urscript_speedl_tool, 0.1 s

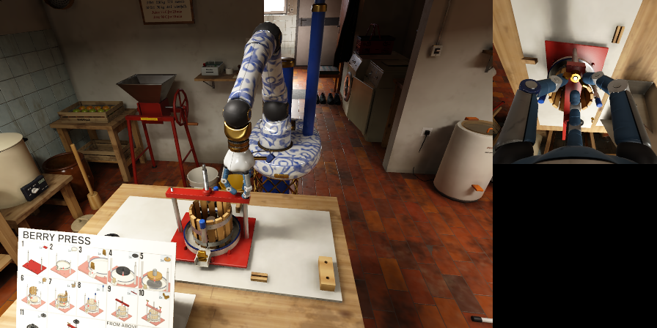R -33 508 685, 0 100 0, -54 0 -84, 26, tips 0 -20 146, 20 11 147, -18 10 147. Base. Camera 1545, -2 52 86, 100 3 0

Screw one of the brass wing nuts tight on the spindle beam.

speedl(in_tool([-0.008, -0.015, 0.001, 0.00, 0.00, 2.08]), a=5)
rq_move(206)
set_thumb([0.000, 0.000, 0.000])
set_index([-0.008, -0.002, -0.010])
set_middle([0.000, 0.000, 0.000])
set_base([0.000, 0.000, 0.00])
